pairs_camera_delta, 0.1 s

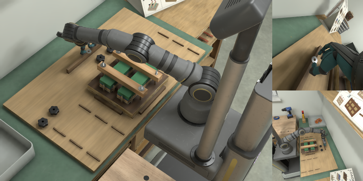R -206 -174 1770, -6 63 78, 60 -60 53, 21, tips 14 16 91, 14 63 91, 5 37 62. Base. Camera 1326, 6 -63 -78

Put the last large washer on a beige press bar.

position x=+0 y=+7 z=+8 rotation rx=-0.2 ry=-0.3 rz=+0.2 grip=+1 thumb thumb_x=-1 thumb_y=-1 thumb_z=+1 index index_x=+0 index_y=-1 index_z=+0 middle middle_x=+0 middle_y=+0 middle_z=+0
